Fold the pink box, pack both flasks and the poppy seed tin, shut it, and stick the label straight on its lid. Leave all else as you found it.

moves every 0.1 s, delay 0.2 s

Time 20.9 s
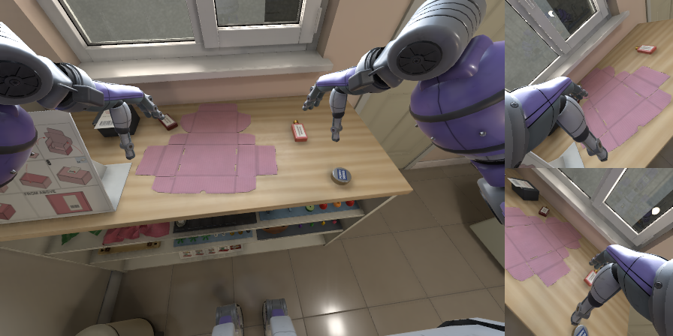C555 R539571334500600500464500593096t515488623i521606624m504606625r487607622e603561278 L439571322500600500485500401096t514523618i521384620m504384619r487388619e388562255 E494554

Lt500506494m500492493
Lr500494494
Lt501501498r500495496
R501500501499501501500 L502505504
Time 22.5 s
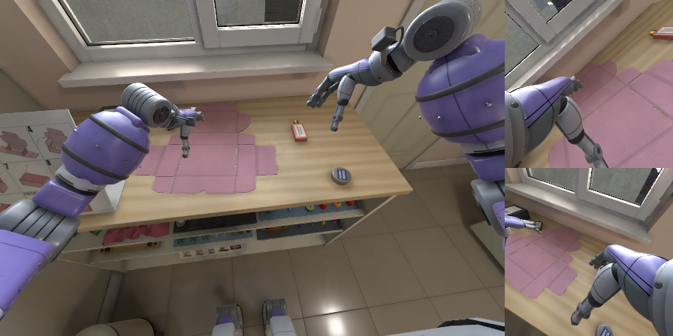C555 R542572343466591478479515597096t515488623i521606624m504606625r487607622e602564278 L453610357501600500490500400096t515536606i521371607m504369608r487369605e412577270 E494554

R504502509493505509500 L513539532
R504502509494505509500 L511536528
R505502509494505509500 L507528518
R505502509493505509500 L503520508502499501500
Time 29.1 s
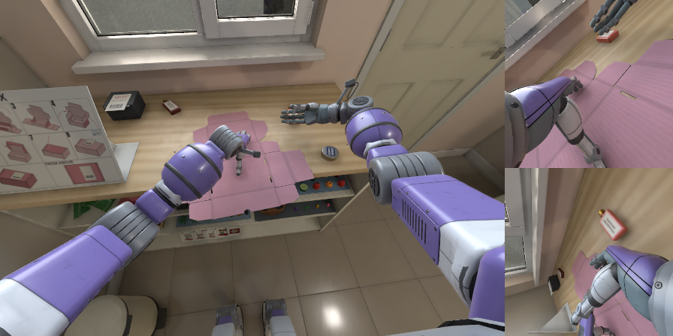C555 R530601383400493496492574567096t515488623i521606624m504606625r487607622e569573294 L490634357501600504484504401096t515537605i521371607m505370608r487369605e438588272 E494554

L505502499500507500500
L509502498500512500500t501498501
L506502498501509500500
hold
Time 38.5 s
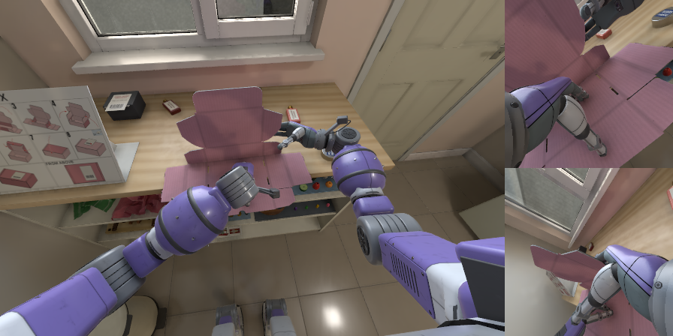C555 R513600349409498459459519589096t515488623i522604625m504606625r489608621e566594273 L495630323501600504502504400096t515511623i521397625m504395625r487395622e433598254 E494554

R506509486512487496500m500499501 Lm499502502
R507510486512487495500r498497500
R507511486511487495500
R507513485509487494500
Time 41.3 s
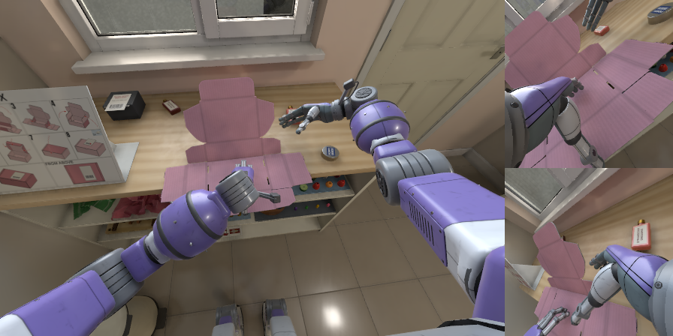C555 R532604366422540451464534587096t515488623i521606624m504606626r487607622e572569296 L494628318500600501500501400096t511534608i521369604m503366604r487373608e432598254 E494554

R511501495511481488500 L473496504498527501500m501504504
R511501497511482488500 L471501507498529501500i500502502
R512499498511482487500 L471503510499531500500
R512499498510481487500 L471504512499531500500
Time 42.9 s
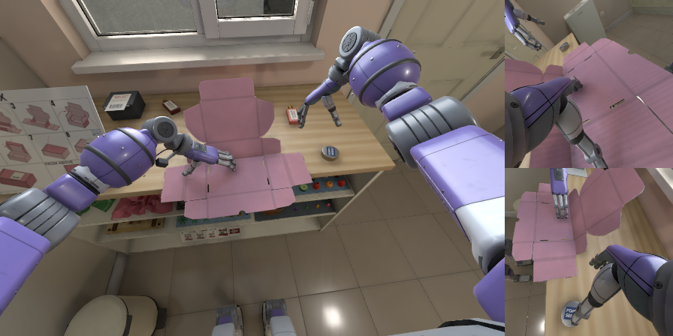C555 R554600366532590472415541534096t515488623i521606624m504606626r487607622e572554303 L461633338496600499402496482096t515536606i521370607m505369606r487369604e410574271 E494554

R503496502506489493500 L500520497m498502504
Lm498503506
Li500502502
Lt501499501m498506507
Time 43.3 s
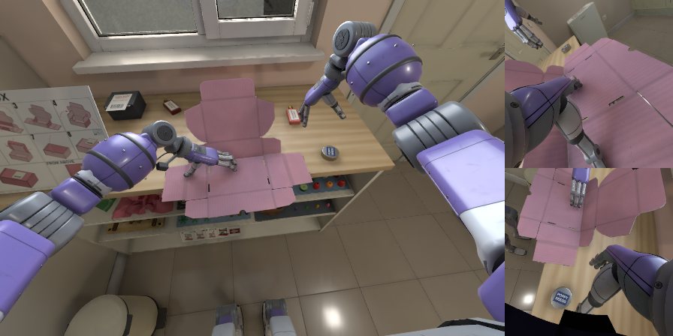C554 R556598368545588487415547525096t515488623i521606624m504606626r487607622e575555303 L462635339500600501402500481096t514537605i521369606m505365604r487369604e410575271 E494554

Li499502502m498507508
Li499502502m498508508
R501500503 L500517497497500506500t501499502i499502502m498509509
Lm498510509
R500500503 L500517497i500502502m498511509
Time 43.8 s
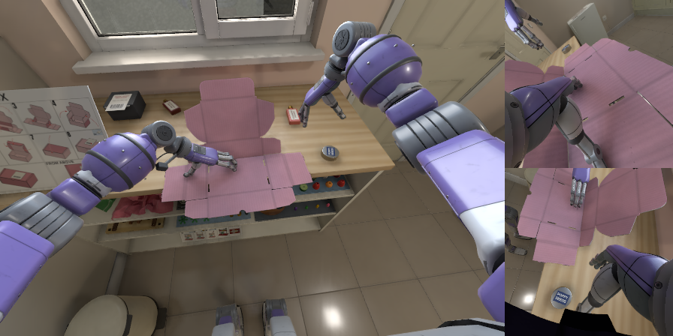C554 R556598368545588487415547525096t515488623i521606624m504606626r487607622e575555303 L462635339500600501402501482096t515537605i521370606m504365605r487369604e410575271 E494554

Lt501498502m498512509
Lm498513509
hold
Rt505503501i501503499 Lm498514509
Rt533524502i502513494m500508498r500503499 Li499502501m498515509
Rt557554489i503522488m500519495r499512496 Lt500498503
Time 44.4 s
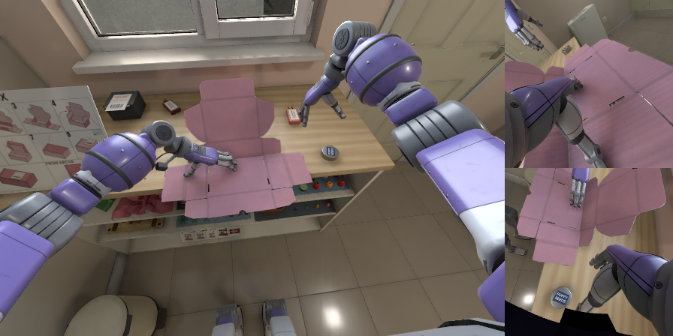C554 R556597368545588487415547525096t516488623i521606624m504606626r487607622e575554303 L462634339501600502402501482096t515537605i521370608m504366606r487369604e410575271 E494554

Rt552580469i505534474m500532488r497527486 Lm498516510
Rt515587454i504524481m500531485r496530480 Lm498516510
Rt486565462i503514487m500525483r496520485 Lt500497503i500501500m498517510
Ri501505494r498510491 Lm498518510
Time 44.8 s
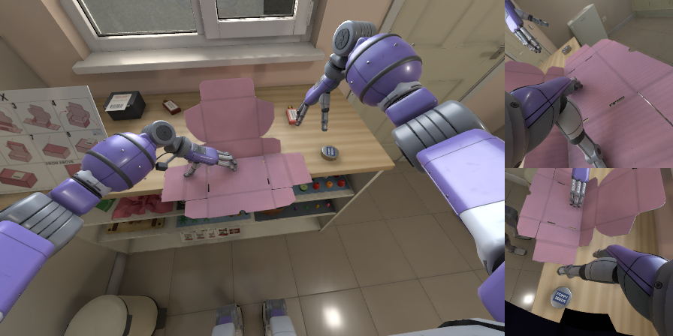C554 R556597368545588487415547525055t579568597i525636605m504638615r485632609e575554303 L462634339501600502402501482096t515537606i521371608m504366606r487369604e410575271 E494554

Ri501504495m500507493r499506494
Rt492504499 L499518497m498519510
R497512504500501500500t495502499
R492533508500503500500t497502499i500504496m501501499 Lm498520510
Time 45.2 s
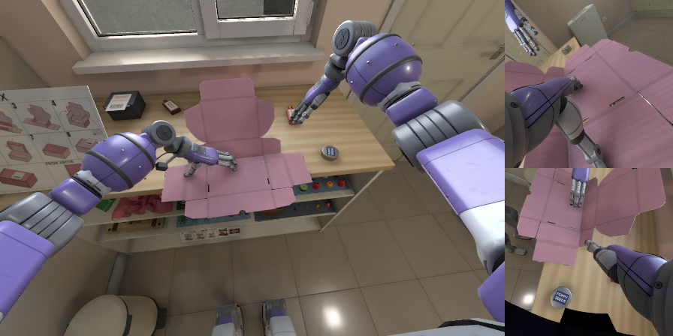C554 R556597368545588487415547525028t558602575i526639603m504652603r482644598e575554303 L462634339501600502402501482096t515537606i521371607m504367606r487369604e410575271 E494554

R487548509499504500500 Lt500496503i500500501
R482549509500504500500 Lm498521510
R478538503i500503496 Li500499500
R476524493t501500500e495512495 Lt499496504m498522511
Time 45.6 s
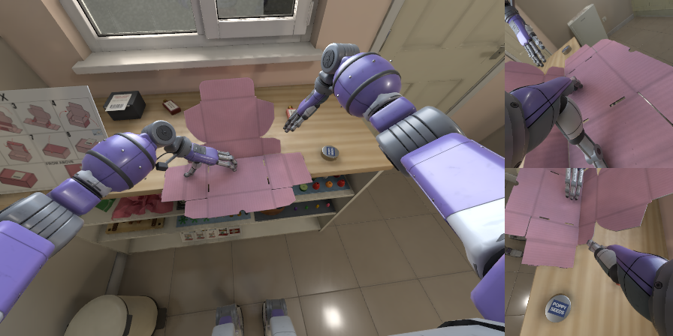C554 R552611370544588484416547528029t556604574i526642600m505653602r482645598e569558303 L462634339501600502402501482096t516537605i521371607m504367606r487369604e410575271 E494554

R482510486e510513490
R495501481500498501500i501503496 Lm498523511
R504498477500497502500t499500500i501501498
R507497476500497502500i504501498 Li500499499m498524511
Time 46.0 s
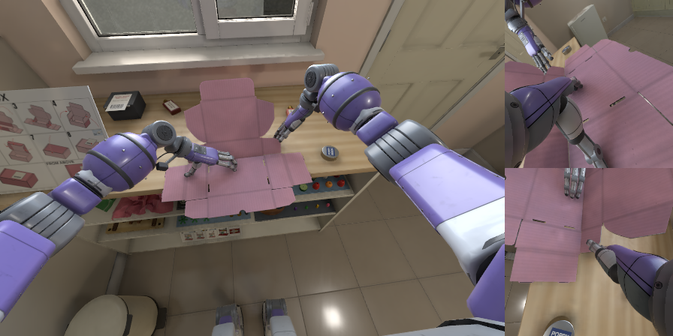C554 R544619365544589485416546529029t557604574i523642599m505653602r482645598e569565300 L462635339501600502402501482096t515537605i521371608m504367607r487369604e410575271 E494554

R506498475499497501500t499500500i504501498 Lt499495504
R505496476499497501500i503502496 Lm498525511
R499495478500499502500i503503495
R488496481500502503500i503503495 Lm498526511
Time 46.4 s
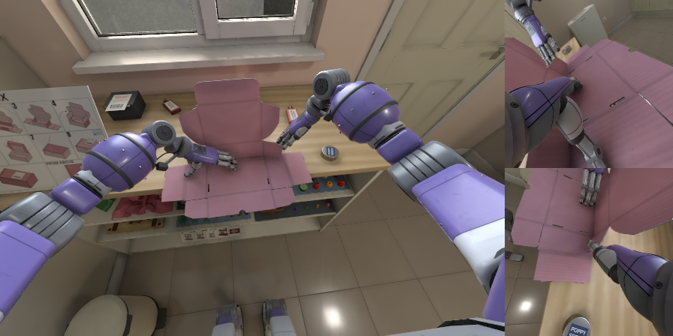C554 R546617354542590488414544526029t555604574i526641600m505653602r482645598e581569292 L462635339501600502402501482096t515537605i521370607m504367607r487369604e410575271 E494554

R480496482500504503500i502503495
R477496484501505504500i501503494 Lm498526512
R477499485501507505500i501503494
R477504486502511506500i501503493
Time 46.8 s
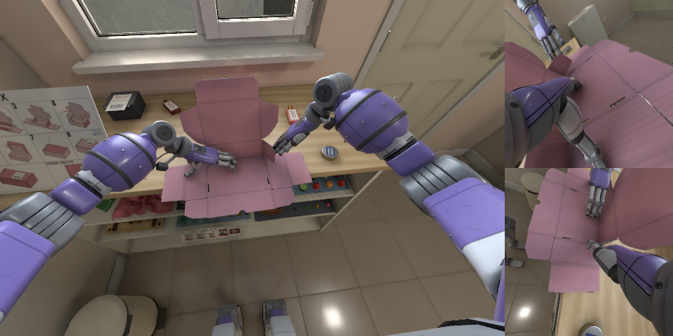C554 R539615345537592487413539532029t555604574i527642599m505653602r482645598e584572288 L462635339501600502402502482096t515537605i521370607m504368607r487369604e410575271 E494554

R475508487503514507500i501504492
R475510488504516508500i501502494 Lt499495504
R474512489504517508500i501502496
R474513492505517507500i500502499
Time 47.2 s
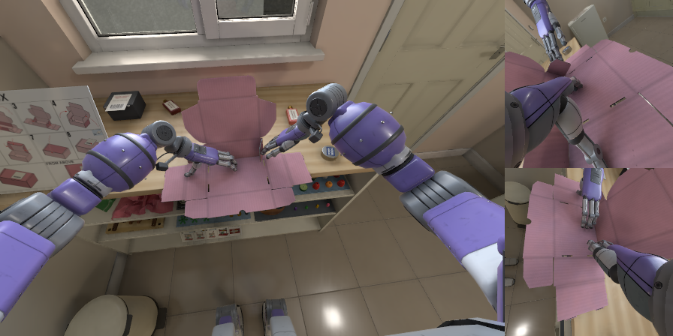C554 R528618339525596486418529550030t555604574i528645592m504653603r482645598e584578282 L462634339501600502402502482096t515537605i521370607m504368607r487369604e410575271 E494554

R473515495505517506500i499498505 Lm498526511
R473516497505517506500
R475515499504515505500m501501499
R481512502502511502500
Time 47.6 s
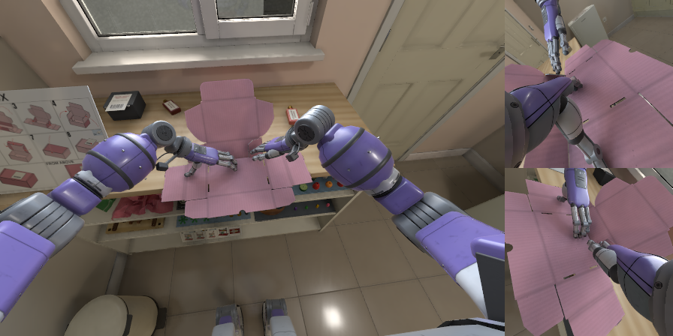C554 R517623336513598488430518569031t555604574i528646594m504653603r482645598e582584277 L462634339501600502402502482096t515537605i521370607m504368607r487369604e410575271 E494554

R489508504500507500500
R495505504
R500501503
R503497503500498500500
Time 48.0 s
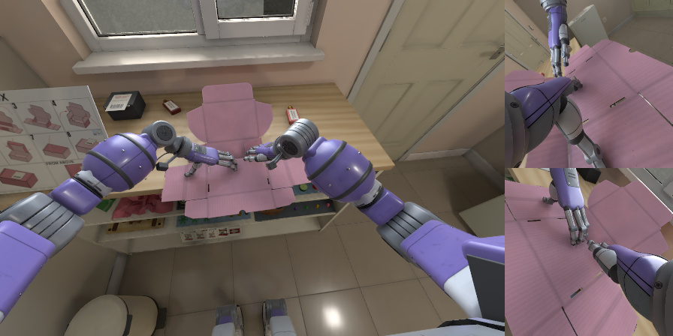C554 R510627336508599489441514579030t555604574i527644596m505654602r482645598e576590274 L462634339501600502402502482096t515537605i521370607m504368607r487369604e410575271 E494554

R506489501500496500500 Lm498526511
R509480499500494500500m499500500
R512472497500493500500 Lt499495505
R512467494499493500500
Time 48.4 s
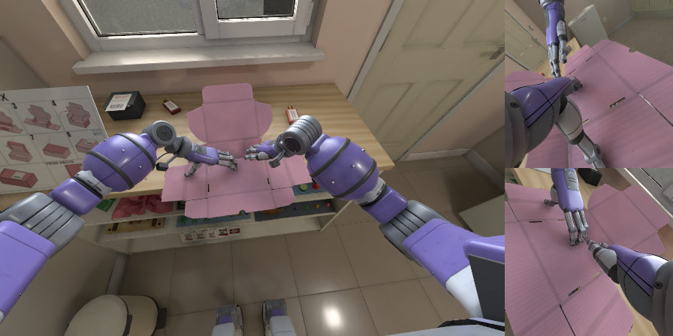C554 R513622335509599490437513576030t555604574i527644596m505654602r482645598e579588275 L462634339501600502402502482096t515537605i521370607m504368607r487369604e410575271 E494554

R513474486499493500500
R513488475501491502500
R513504465501489503500
R512515459502489504500 Lt499494504
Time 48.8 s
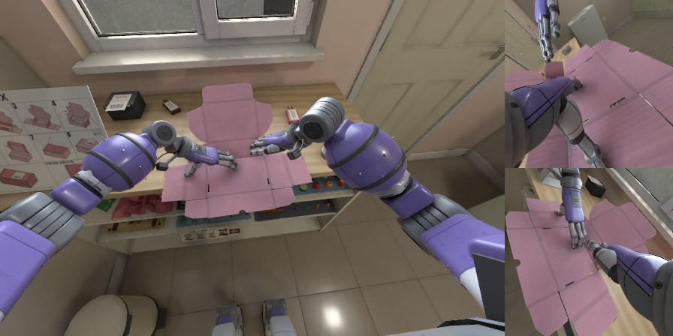C554 R518611328508599492428512568030t555604574i527644596m504654602r482645598e587584273 L462634339501600502402502482096t515537605i521370607m504368607r487369604e410575271 E494554

R511521458502489504500
R510522457502488504500
R510522458502488505500
R510522459502488505500 Lt499494505
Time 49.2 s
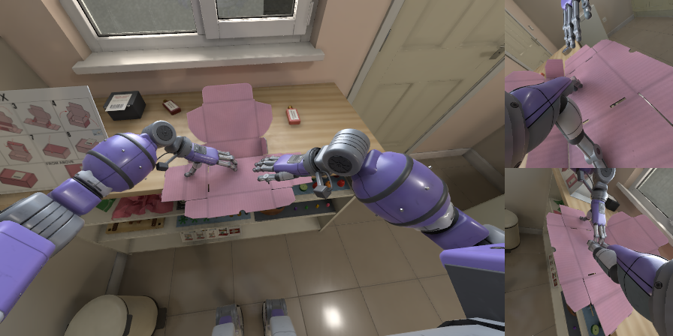C554 R523618310504600497417505555030t555604574i527644596m504654602r482645598e601581257 L462634339502600502402502482096t515537605i521370607m504369607r487369604e410575271 E494554

R509523459502488504500
R508523459502489504500
R506528463502490506500
R501537469503493508500
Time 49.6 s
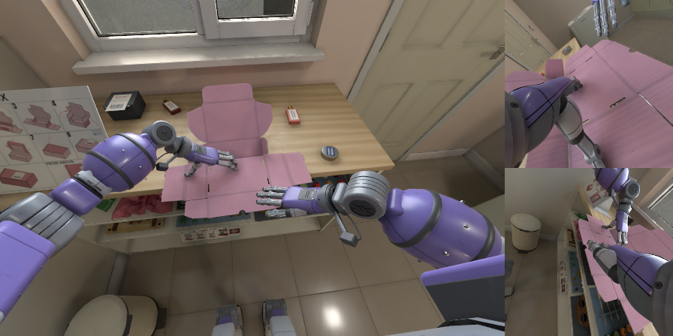C554 R526626294498600501409498541030t555604574i527644596m504654602r482645598e610575245 L462634339502600502402502482096t515537605i521370607m504369607r487369604e410575271 E494554

R494544481504497510500
R488549493505501512500
R484540508504504511500
R482522524502505507500 Lt500494505
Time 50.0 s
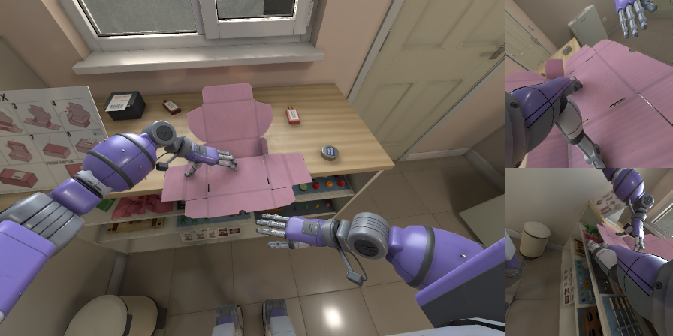C554 R525643282484599506407483533030t555604574i527644596m504654602r482645598e613571236 L462634339501600502402502482096t515537605i521370607m504369607r487369604e410575271 E494554

R482504530501505504500
R485489527501504502500
R491480518501503501500
R495472513501503501500
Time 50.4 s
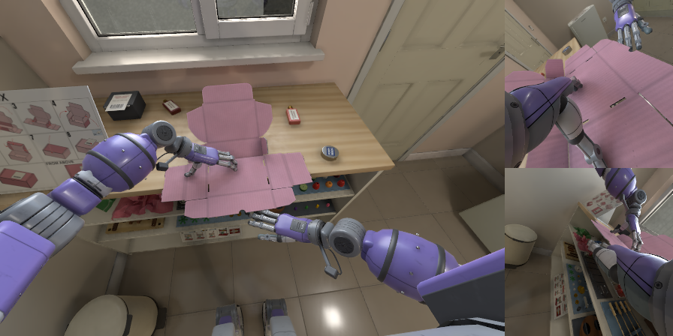C554 R517649291475596511412473539030t555604574i527644596m504654602r484644599e605582238 L462634339501600502402502482096t515537605i521370607m504369607r487369604e410575271 E494554

R496470510500505500500r497501498
R494470512499507500500
R493475516499508499500
R492479521500508499500
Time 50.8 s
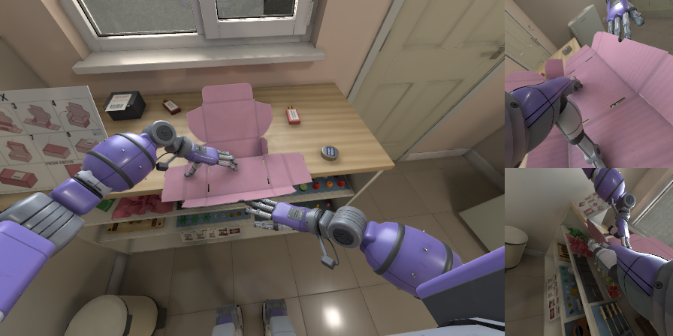C554 R515639295476596512414473544030t555604574i527644596m504654602r483642601e605582236 L462634339501600502402502482096t515537605i521370607m504369607r487369604e410575271 E494554

R492484526500509499500r496506494
R492491529500508499500r494509491 Lm500525511
R493496525500506499500r493510490
R497500514r493508491
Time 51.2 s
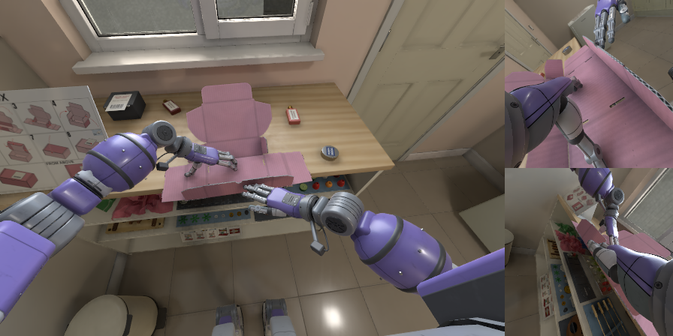C554 R512632303480597513419476554030t555604574i527644596m504654602r487637605e598588236 L462634339501600502402502482096t515537605i521370607m503369607r487369604e410575271 E494554

Rr493507492
Rr493506493
R500502503499501500500 Lm500525511
R500501503
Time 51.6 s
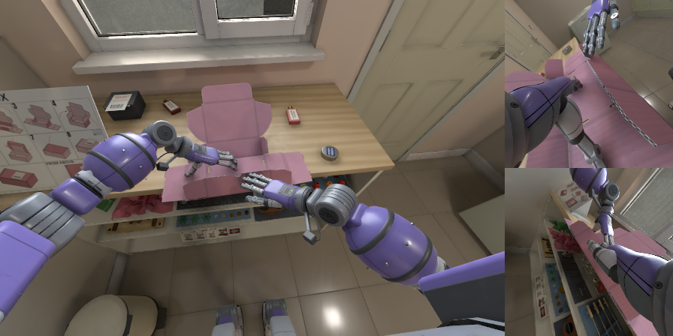C554 R511631307481597514421476556030t555604574i527644596m504654602r482648593e594591239 L462634339501600502402502482096t515537605i521370607m503369607r487369604e410575271 E494554

Rr496500498 Lm501525511
R499504506499502499500 Lm501525512
R495509515499505499500r496500499
R494511518499506499500r496499500 Lt499494505
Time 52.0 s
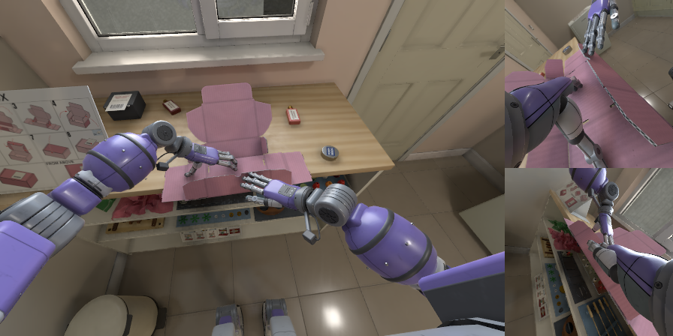C554 R510631308481597514421476557030t555604574i527644596m504654602r482647595e593592239 L462634339501600502402502482096t515537605i521370607m503368607r487369604e410575271 E494554

R497508512r496499500
Rr494502496
Rr494499499
Rr493502495 Lt499494505m501526511
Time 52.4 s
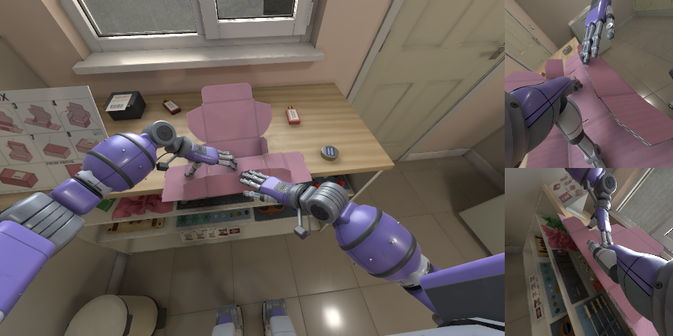C554 R509633312481597516424475560030t555604574i527644596m505653602r484645597e590595240 L462634339501600502402502481096t515537605i521370607m503368607r487369604e410575271 E494554

R503501500497500498500r493499499 Lm501526511
R507496490496497497500r492502494
R511493481495495496500r493498498
R513494475494495495500r494501495
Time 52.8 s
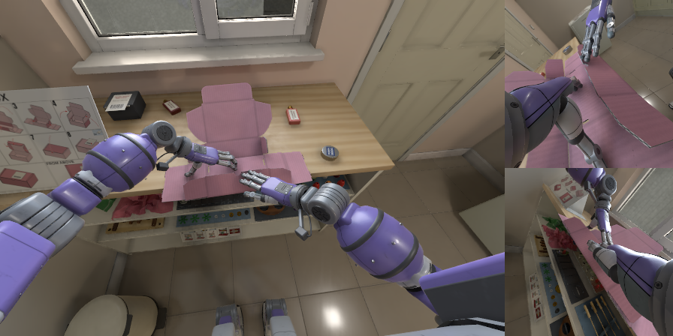C554 R510632310482597515423476559030t555604574i527644596m504653602r481646596e592593239 L462634339502600502402502481096t515537605i521370607m504368607r487369604e410575271 E494554

R515497474495496495500r497498500
R518500474495496494500r498498502 Lm501527511
R525503480495497494500r499497504e521481491
R533504491495498495500r499499502 Lt499493505
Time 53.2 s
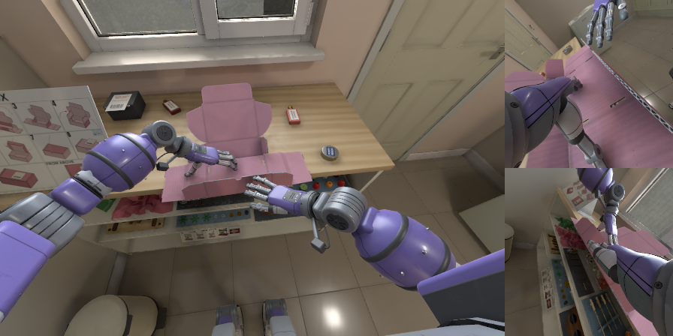C554 R517630298488599509417485554030t555604574i527644596m504653602r477647591e600587236 L462634339501600502402502481096t515537605i521370607m504368607r487369604e410575271 E494554

R541505501495498496500r503499503
R546506509496498495500r506499504
R548506513497498495500r506499504
R549506515497498495500r503498504
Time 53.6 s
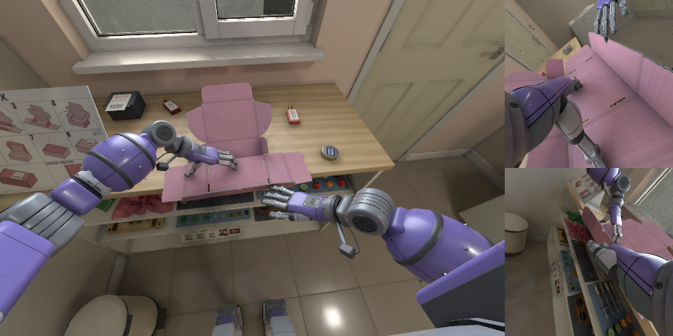C554 R533631297495600503415494552030t555604574i527644596m504654602r479646594e612573236 L462634339502600502402502481096t515537605i521370607m504369607r487369604e410575270 E494554

R539502519497497495500r501499502
R518493525497495495500 Lm500527510
R503486529497492495500
R496483530497491495500r500501499
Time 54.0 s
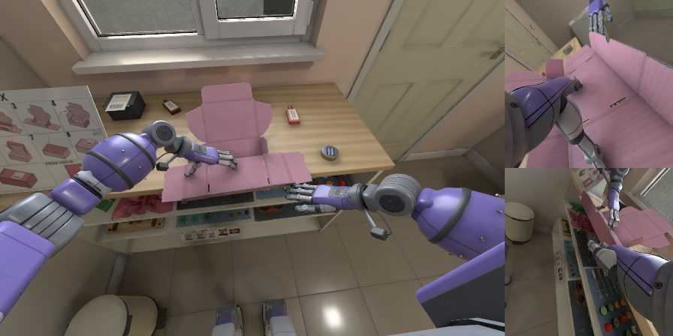C554 R549631305502600499412502548030t555604574i527644596m504653602r483645598e618562243 L462634339502600502402502481096t515537605i521370607m504369607r487369604e410575270 E494554

R493484531498490495500
R491486529498487494500
R489487526498484494500r499500499 Lt499493505
R487488525498482494500
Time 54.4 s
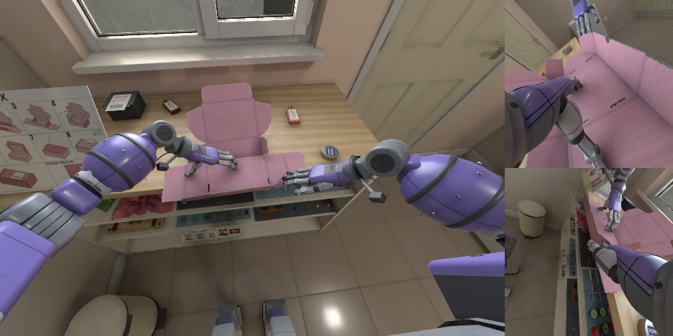C554 R547625317510599497406511532029t555604574i527644596m505653603r483645597e611569256 L463634339502600502402502481096t515537605i521370607m504369607r487369604e410575270 E494554

R485489524499482493500
R483489522499483492500 Lm500526511
R481489517499484491500m500503497
R478490512500485489500
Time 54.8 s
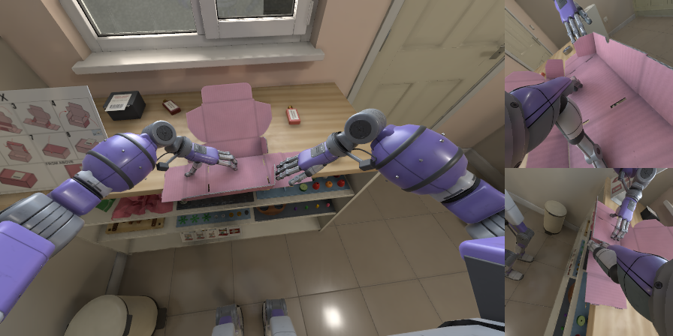C554 R542619326521598499403521506029t555604574i527644596m504652604r482645597e600573272 L463634339502600502402502481096t515537605i521370607m504369607r487369604e410575270 E494554

R476492507501487487500m500502497
R473494503501487487500i500501499 Lt498493505
R476498500501488489500i500501499m500499501
R481502497501489492500
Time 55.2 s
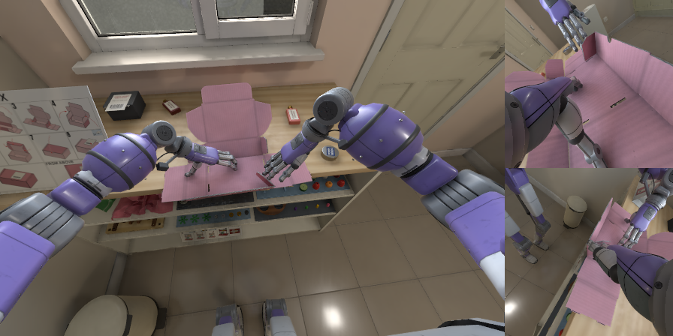C554 R532615330538592506409539486030t555604574i527642598m504654601r482645597e588573285 L463634339502600502402502481096t515537605i521370607m504369607r487369604e410575270 E494554

R487503497501492495500i500501499
R494503498
Ri501501499
R500502500500500500500i501501499 Lt499494505
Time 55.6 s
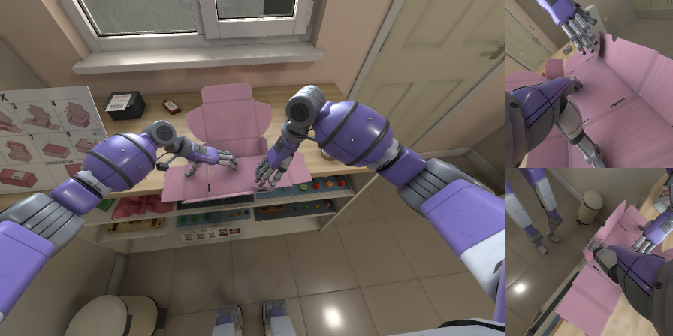C554 R527615328545588513415547476030t555604574i526643597m504654602r482645597e582573288 L463634339502600502402502481096t515537605i521370607m504369607r487369604e410575270 E494554

hold
Lm501526511
R500502501
R500502500
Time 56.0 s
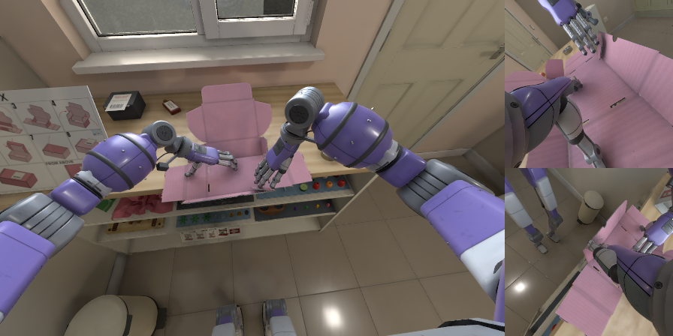C554 R527615328545588513415547477030t555604574i526644596m504654602r482645597e582573288 L463634339502600502402502481096t515537605i521370607m504369607r487369604e410575270 E494554

hold
Ri501500500
R500500501
R502496502499501501500
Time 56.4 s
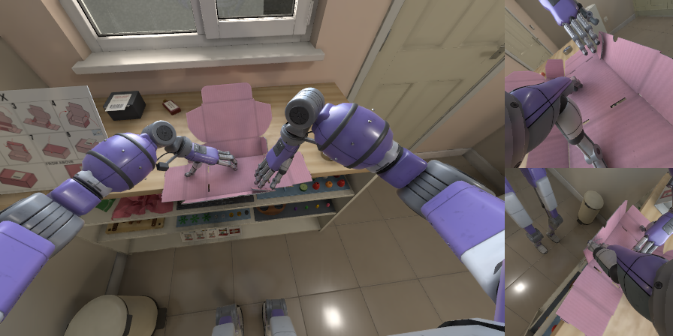C554 R527616327545588513415547477030t555604574i526644596m504654602r482645597e583573288 L463634339502600502402502481096t515537605i521370607m504369607r487369604e410575270 E494554

R504489502499503502500
R507482500499506503500
R512478494499507505500 Lt499493505
R517478486499508507500i501499500
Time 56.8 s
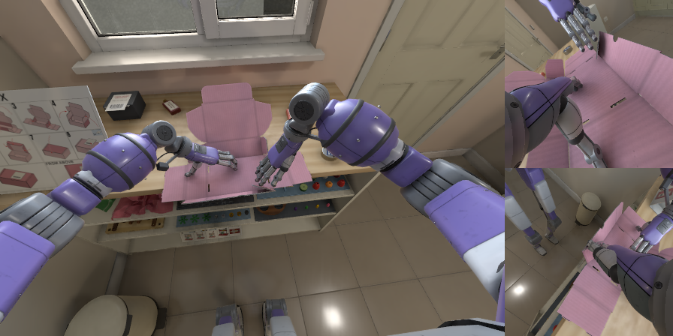C554 R529611327543590510412544480030t555604574i527644596m504654602r482645597e585572287 L463634339502600502402502481096t515537605i521370607m504369607r487369604e410575270 E494554

R526487484499509508500i500499500
R539505489499509508500
R549519494499508509500
R551525496499508509500i499500501
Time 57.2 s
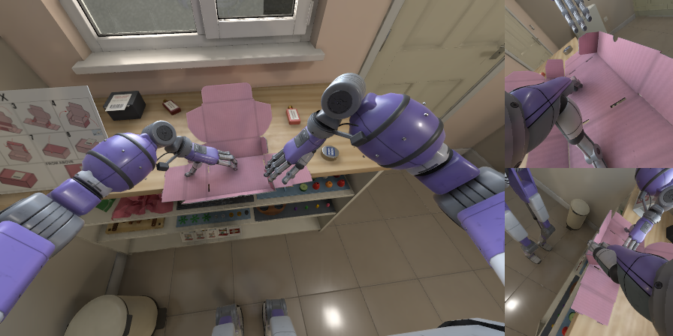C554 R540606321533594504406533492030t555604574i527643597m504653602r482645597e599569277 L463634339502600502402502481096t515537605i521370607m504369607r487369604e410575270 E494554

R551525497499508508500
R551526496500508508500
R550526496500507509500
R550525496500507509500i500500499 Lt499494505m500526511
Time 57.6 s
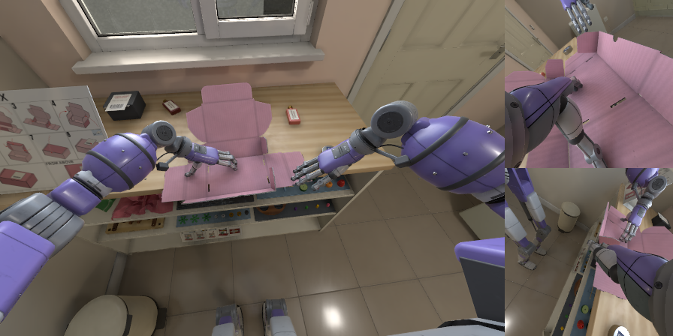C554 R562617318520598500402520503030t555604574i526643597m504653602r482645597e614561259 L463634339502600502402502481096t515537605i521370607m504369607r487369604e410575270 E494554

R540521498500506507500
R520511500
R505504501500501500500i500501500
hold
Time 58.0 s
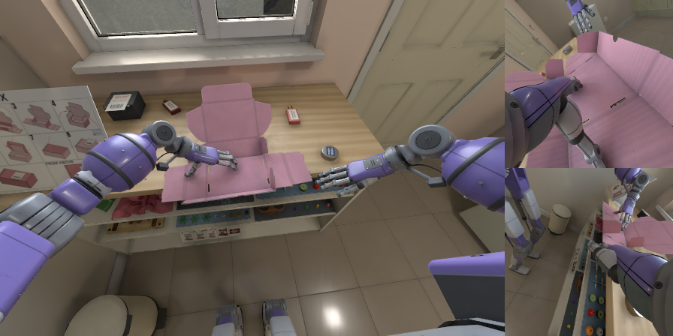C554 R577625317510600499401510511030t555604574i526643597m504653602r482645597e619556251 L462634339502600502402502481096t515537605i521370607m504369608r487369604e410575270 E494554

hold
hold
hold
R498501500499500500500
R498502500
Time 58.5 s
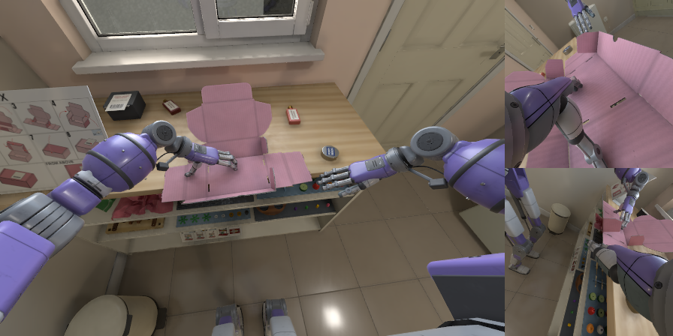C554 R578625317510599500401510511030t555604574i526644597m504653602r482645597e619556251 L463634339502600502402502481096t515537605i521370607m504369607r487369604e410575270 E494554

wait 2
Lt500494505
R500502502
R500516500500503502500 L496518497496502508500
R500532497500506504500 L495518498496504508500
